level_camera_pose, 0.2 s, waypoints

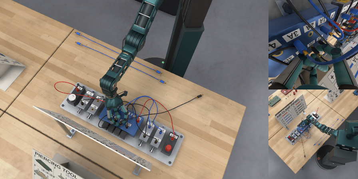R -48 1161 387, 28 67 -69, 23 -74 -63, 30, tips 0 30 107, 17 10 153, -17 10 152. Base. Camera 1233, 2 90 44, 100 -2 0
R488790347528567431523426437030t500500500i500500500m500500500 B500500500

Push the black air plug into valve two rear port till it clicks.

R488789347526569432524428435030i500501500
